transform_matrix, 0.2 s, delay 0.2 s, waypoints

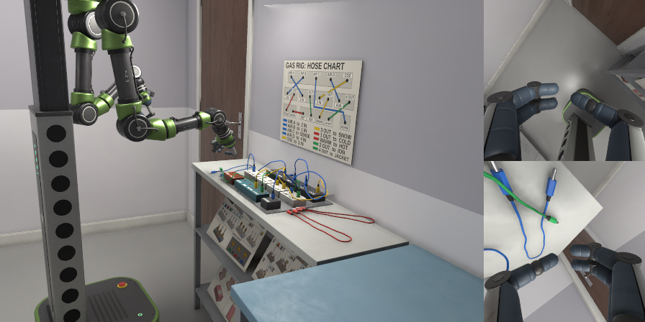R 578 -107 949, 32 68 -65, -54 70 46, 16, tips 0 -17 129, 12 16 131, -12 16 130. L 358 341 1058, 11 33 -94, 48 -84 -24, 16, tips 0 17 130, 12 -16 131, -12 -16 130. Base. Camera -301 -1566 1334, 54 80 -24, 83 -55 3
right matrix: -0.775 -0.545 0.320 0.578 -0.208 0.698 0.685 -0.107 -0.596 0.464 -0.655 0.949; gripper: 0.016; thumb: 0.000 -0.017 0.129; index: 0.012 0.016 0.131; middle: -0.012 0.016 0.130
left matrix: 0.869 0.484 0.105 0.358 0.429 -0.841 0.330 0.341 0.248 -0.241 -0.938 1.058; gripper: 0.016; thumb: 0.000 0.017 0.130; index: 0.012 -0.016 0.131; middle: -0.012 -0.016 0.130
base: 0.000 0.000 0.000

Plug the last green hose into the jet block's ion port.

right matrix: -0.655 -0.727 0.207 0.592 -0.505 0.625 0.596 -0.068 -0.563 0.286 -0.776 0.883; gripper: 0.015; index: 0.012 0.015 0.130; middle: -0.012 0.015 0.131
left matrix: 0.869 0.483 0.107 0.358 0.429 -0.843 0.323 0.341 0.246 -0.235 -0.940 1.058; thumb: 0.000 0.018 0.130; middle: -0.012 -0.015 0.131
